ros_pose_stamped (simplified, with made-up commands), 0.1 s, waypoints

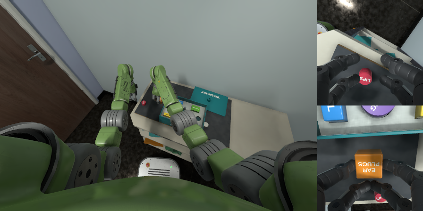R 571 40 126, 0 0 -100, -94 34 0, 34, tips 19 -26 146, 18 24 146, -18 6 145, -18 -5 145. L 586 236 115, 0 0 -100, 99 17 0, 30, tips 18 23 146, 18 -23 146, -18 -24 147, -18 23 146. Base. Camera 103 6 792, 52 4 -85, 7 -100 0
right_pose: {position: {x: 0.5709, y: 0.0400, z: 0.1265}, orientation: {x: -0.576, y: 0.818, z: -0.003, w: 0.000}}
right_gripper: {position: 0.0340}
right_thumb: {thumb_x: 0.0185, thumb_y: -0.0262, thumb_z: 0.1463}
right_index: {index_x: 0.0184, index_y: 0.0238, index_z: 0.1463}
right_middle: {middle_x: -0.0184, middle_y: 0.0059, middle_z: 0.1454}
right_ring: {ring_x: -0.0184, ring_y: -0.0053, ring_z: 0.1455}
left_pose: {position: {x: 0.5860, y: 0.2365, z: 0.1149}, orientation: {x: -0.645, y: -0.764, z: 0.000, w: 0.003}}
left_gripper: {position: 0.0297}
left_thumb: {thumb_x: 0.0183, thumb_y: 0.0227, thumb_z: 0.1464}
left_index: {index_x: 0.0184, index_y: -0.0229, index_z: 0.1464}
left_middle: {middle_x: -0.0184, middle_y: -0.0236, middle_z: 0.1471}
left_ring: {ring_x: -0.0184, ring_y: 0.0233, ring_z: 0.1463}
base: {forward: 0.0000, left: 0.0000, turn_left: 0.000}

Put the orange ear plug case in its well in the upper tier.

right_pose: {position: {x: 0.5947, y: 0.0322, z: 0.1487}, orientation: {x: -0.399, y: 0.917, z: -0.002, w: 0.000}}
right_gripper: {position: 0.0198}
right_thumb: {thumb_x: 0.0185, thumb_y: -0.0175, thumb_z: 0.1443}
right_index: {index_x: 0.0184, index_y: 0.0114, index_z: 0.1425}
right_middle: {middle_x: -0.0184, middle_y: -0.0047, middle_z: 0.1401}
right_ring: {ring_x: -0.0184, ring_y: 0.0051, ring_z: 0.1400}
left_pose: {position: {x: 0.5863, y: 0.2366, z: 0.1150}, orientation: {x: -0.644, y: -0.765, z: 0.001, w: 0.002}}
left_gripper: {position: 0.0298}
left_thumb: {thumb_x: 0.0182, thumb_y: 0.0231, thumb_z: 0.1464}
left_index: {index_x: 0.0184, index_y: -0.0237, index_z: 0.1466}
left_middle: {middle_x: -0.0184, middle_y: -0.0235, middle_z: 0.1471}
left_ring: {ring_x: -0.0184, ring_y: 0.0240, ring_z: 0.1464}
base: {forward: 0.0001, left: 0.0001, turn_left: 0.000}
